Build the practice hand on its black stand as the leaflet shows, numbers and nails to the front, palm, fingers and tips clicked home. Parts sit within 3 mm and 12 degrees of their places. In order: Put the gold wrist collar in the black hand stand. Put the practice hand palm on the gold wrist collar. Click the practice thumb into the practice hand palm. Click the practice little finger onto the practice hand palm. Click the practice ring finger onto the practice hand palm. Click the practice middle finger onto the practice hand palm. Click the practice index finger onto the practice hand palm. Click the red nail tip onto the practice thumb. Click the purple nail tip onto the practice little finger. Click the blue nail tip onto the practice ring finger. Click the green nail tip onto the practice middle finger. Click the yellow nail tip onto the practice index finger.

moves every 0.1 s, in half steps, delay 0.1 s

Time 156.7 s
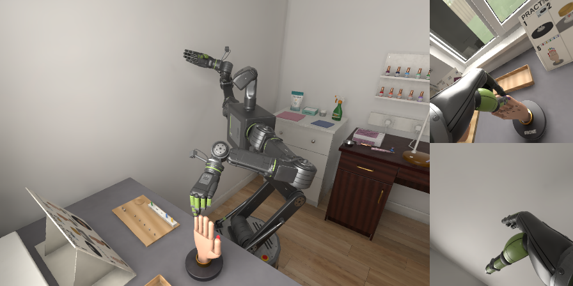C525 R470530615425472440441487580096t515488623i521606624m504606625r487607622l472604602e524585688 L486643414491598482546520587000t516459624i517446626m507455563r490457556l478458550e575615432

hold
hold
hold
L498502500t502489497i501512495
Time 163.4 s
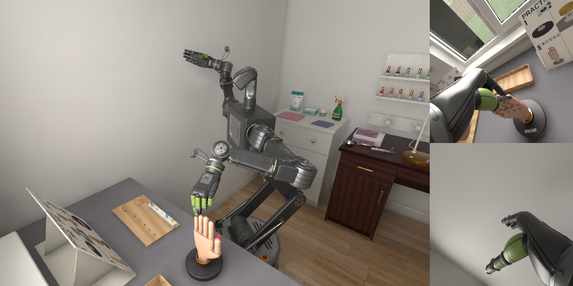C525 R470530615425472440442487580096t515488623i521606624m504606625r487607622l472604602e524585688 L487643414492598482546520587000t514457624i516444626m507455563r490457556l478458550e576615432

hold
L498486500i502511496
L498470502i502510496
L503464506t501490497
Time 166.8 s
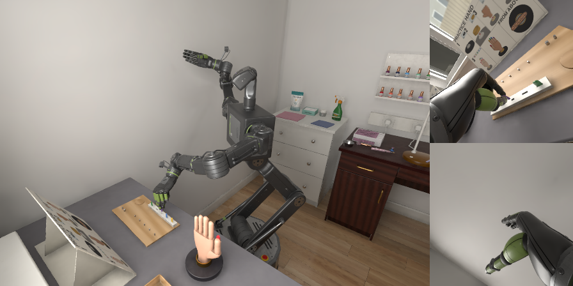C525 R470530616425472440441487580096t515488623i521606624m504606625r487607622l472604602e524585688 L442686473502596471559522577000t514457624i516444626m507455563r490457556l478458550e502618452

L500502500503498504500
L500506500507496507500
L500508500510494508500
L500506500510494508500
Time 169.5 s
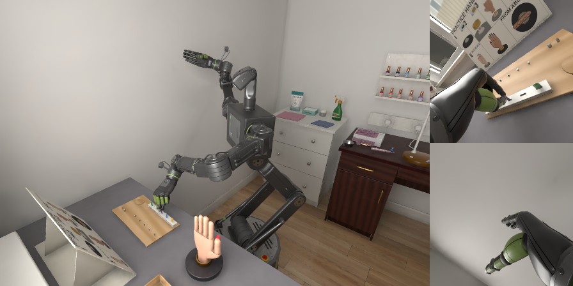C525 R470530616425472440441487580096t515488623i521606624m504606625r487607622l472604602e524585688 L441688473497597477555520581000t513457623i516444626m507455563r490457556l478458550e504620450

hold
hold
Lt502491497
L498498500
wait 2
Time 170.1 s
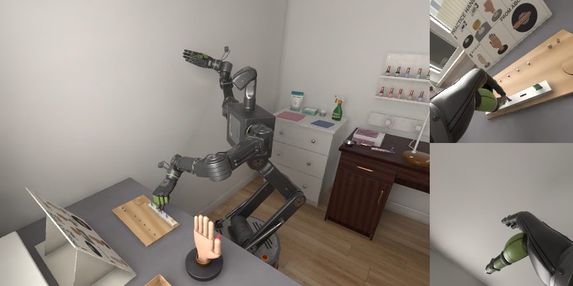C525 R470530616425472440441487580096t515488623i521606624m504606625r487607622l472604602e524585688 L440687473497597478555520581000t513457623i516444626m507455563r490457556l478458550e504620450

L500502500
L502506500
L502508500
L502508500
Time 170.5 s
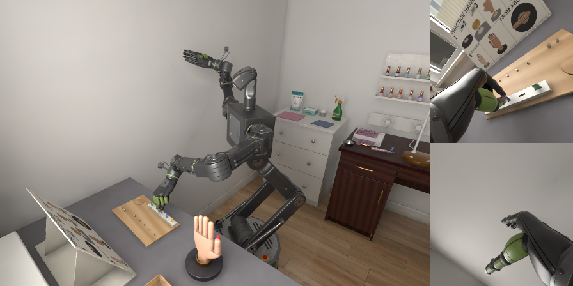C525 R470530616425472440441487580096t515488623i521606624m504606625r487607622l472604602e524585688 L440688473497597477555520581000t513457623i516444626m507455563r490457556l478458550e504620450

L502498500
hold
hold
hold
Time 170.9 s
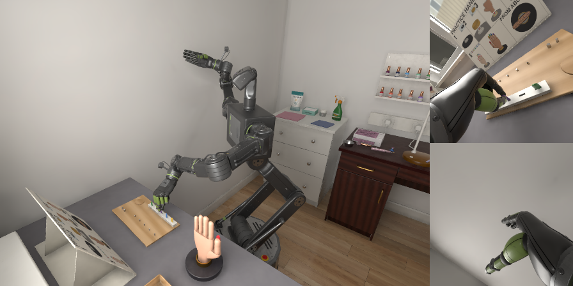C525 R470530616425472440441487580096t515488623i521606624m504606625r487607622l472604602e524585688 L440688473497597477555520581000t513457623i516444626m507455563r490457556l478458550e504620450

hold
hold
hold
hold
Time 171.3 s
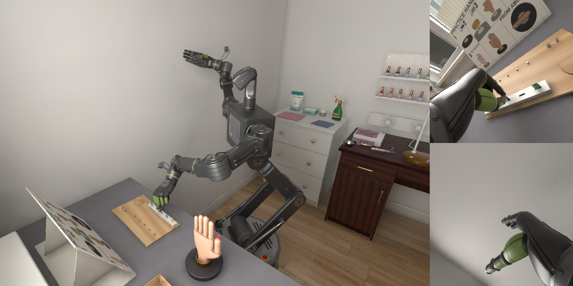C525 R470530616425472440441487580096t515488623i521606624m504606625r487607622l472604602e524585688 L440688473497597478555520581000t513457623i516444626m507455563r490457556l478458550e504620450

L500498500
hold
L502498500
L502502500
L502504500
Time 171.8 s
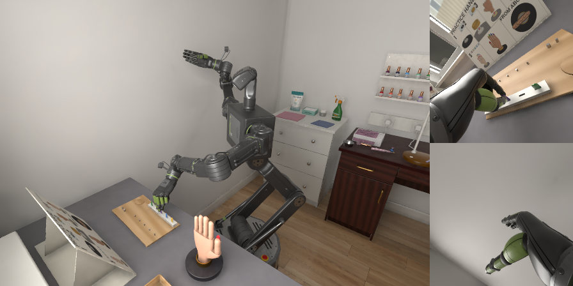C525 R470530616425472440441487580096t515488623i521606624m504606625r487607622l472604602e524585688 L440688473497597478555520581000t513457623i516444626m507455563r490457556l478458550e504620450

L502506500
L500508500
L500508500
L502506498
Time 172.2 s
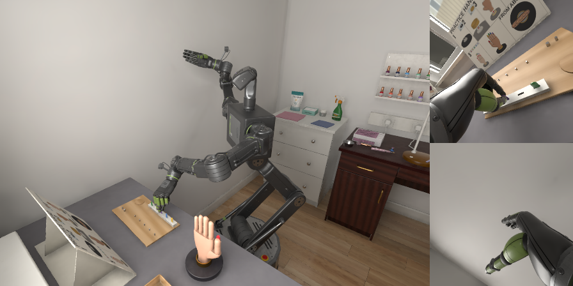C525 R470530616425472440441487580096t515488623i521606624m504606625r487607622l472604602e524585688 L440690473497597478555520581000t513457623i516444626m507455563r490457556l478458550e504621451

L502506498
L500498500
hold
hold
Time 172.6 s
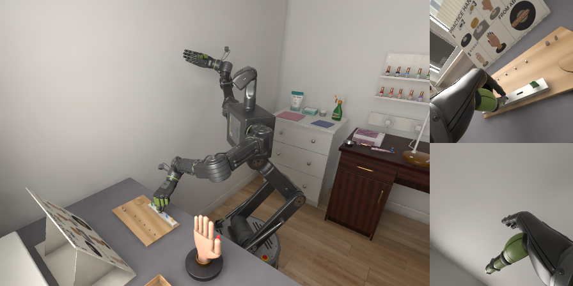C525 R470530616425472440441487580096t515488623i521606624m504606625r487607622l472604602e524585688 L441690473497597478555520581000t513457623i516444626m507455563r490457556l478458550e503621451

L502500498
hold
hold
Lt502494498i501506498
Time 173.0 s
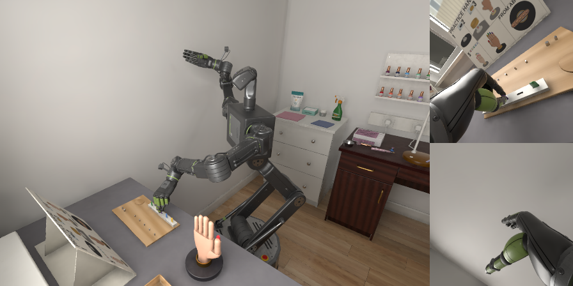C525 R470530616425472440441487580096t515488623i521606624m504606625r487607622l472604602e524585688 L441690473497597477555520581000t513457623i516444626m507455563r490457556l478458550e504621451

Lt500498500i500502500
Lt500501500i500499500
Lt500504500i500497500
Lt500507500i499495499m500500501r500500501
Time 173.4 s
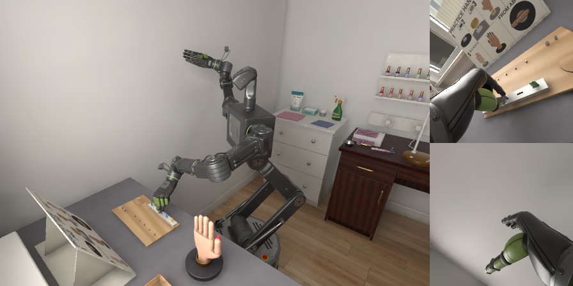C525 R470530616425472440441487580096t515488623i521606624m504606625r487607622l472604602e524585688 L441690473497597477555520581000t513457624i516442626m507455563r490457556l478458550e504621451

Lt501508500m500500502r500501502l500501501
Li500499499m500502507r500502506l501502505
Lt501503501i500501500m500502508r500501504l501503505
L500492498t501502501i500501500m500500505r500503505l501501506
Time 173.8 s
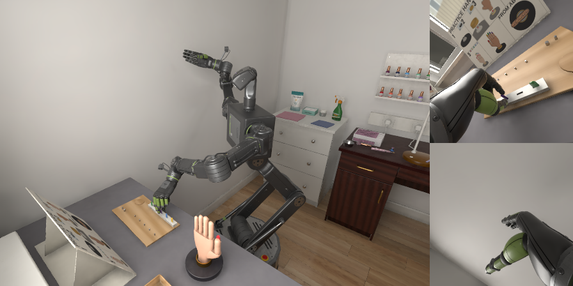C525 R470530616425472440441487580096t515488623i521606624m504606625r487607622l472604602e524585688 L441690473497597478555520581003t514465624i515439625m507456567r490459559l478460553e504621451

L502474500m499499504r500502504
L502458500500500502500t501502500i500499500m499500502l500500503
L506452499505502505500m500500502r500500502
L508456499512504508500m500500502r500499502l500500501
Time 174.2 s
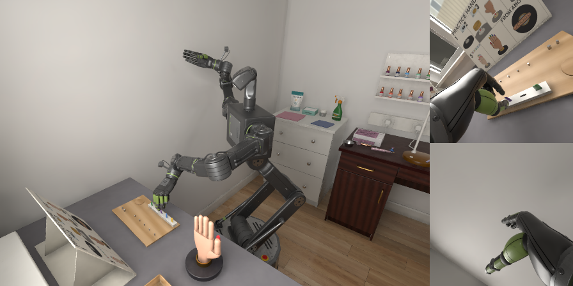C525 R470530616425472440441487580096t515488623i521606624m504606625r487607622l472604602e524585688 L440686473497597478555520581004t515467625i515439626m506456572r490461564l479461558e504619450

L508470499512506508500m500500502l501500501
L506484497507504507500
L504492497505502503500
hold
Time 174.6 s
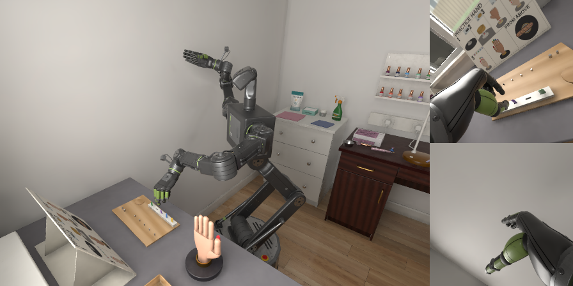C525 R470530615425472440441487580096t515488623i521606624m504606625r487607622l472604602e524585688 L442679473491598484557518580006t515468624i516438626m506456574r490460566l479461559e509616446

hold
hold
hold
L499516496
L497532492500500502500t500499500i500501500
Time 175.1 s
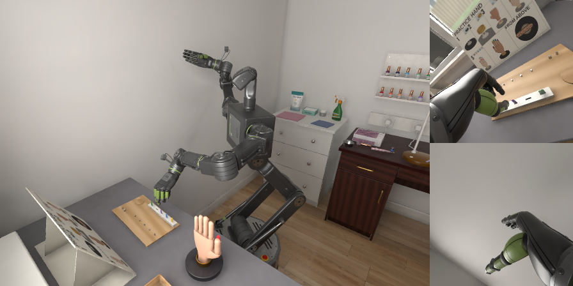C525 R470530616425472440441487580096t515488623i521606624m504606625r487607622l472604602e524585688 L442679473490598485557518580006t515468624i516438626m506456574r490460566l479461559e510617445

L495538493
L495534495
L500532498t500499500i500501500
L500524500
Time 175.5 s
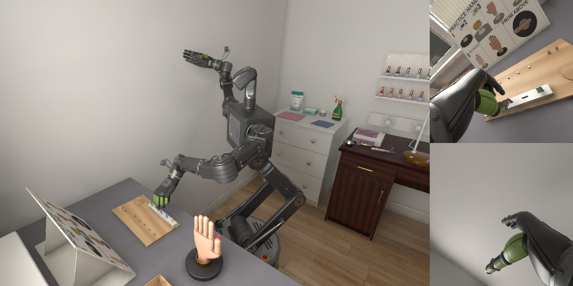C525 R470530615425472440441487580096t515488623i521606624m504606625r487607622l472604602e524585688 L441686472490598486557518580004t515467624i516439626m506456574r490460566l479461559e509620446

L500514500
hold
hold
L502498500t500495500i501506500
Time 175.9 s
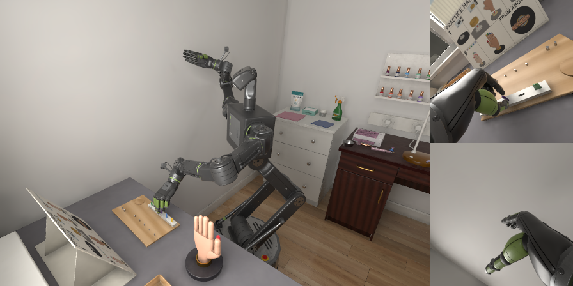C525 R470530615425472440441487580096t515488623i521606624m504606625r487607622l472604602e524585688 L440690472490598486557518580003t515466624i516440626m506456574r490460566l479461559e509622446

hold
Lt500495500i501506500
Lt500495500i500506499
Lt500495500
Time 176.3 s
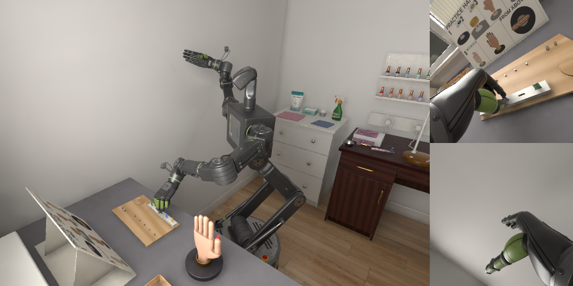C525 R470530615425472440441487580096t515488623i521606624m504606625r487607622l472604602e524585688 L441690472490598486557518580000t515462625i517445626m506456574r490460566l479461559e509622446

Lt500498499
Lt501494497i501507497m500500498r500500498l500500499
Lt501492496i502510496m500500497r500500497l500500497
Lt501491497i501508497m500500497
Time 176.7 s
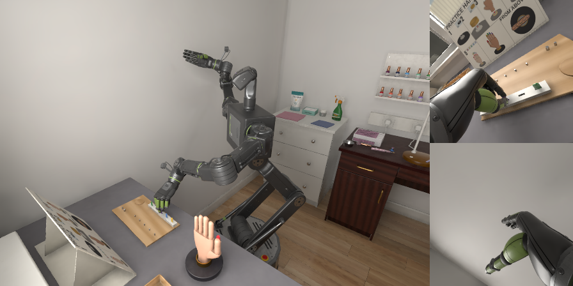C525 R470530615425472440441487580096t515488623i521606624m504606625r487607622l472604602e524585688 L441690472490598486557518580000t515461624i517448625m506456573r490460564l479461558e509621446

L502496500t501490497i501508497m500500497r500500497
L502480500m500500497r500500497l501499498
L502464498m500500497l501499498
L508456488t501491497m500500497r500500497l501499498
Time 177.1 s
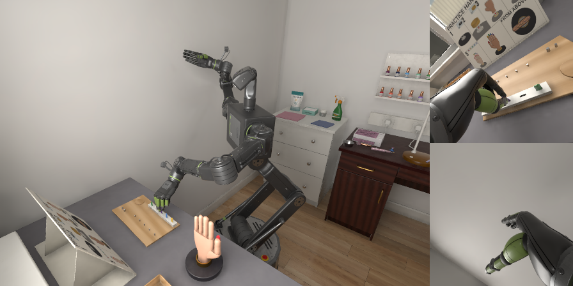C525 R470530615425472440441487580096t515488623i521606624m504606625r487607622l472604602e524585688 L441686472489598486557518580000t515461624i516447625m506456569r490460561l479460555e510620446

L518454477m500500497l500500498
L532448460500496500500m500500497r500499497l500500498
L541444446
L548440439500496500500m500500497l500499498
